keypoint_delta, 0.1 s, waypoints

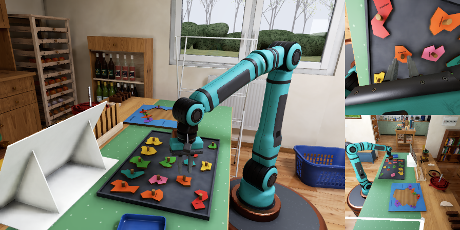R 62 465 720, 0 100 0, -98 0 -19, 24. Camera 527, 1 33 94, 100 -4 0

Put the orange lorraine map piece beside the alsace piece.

R500519501
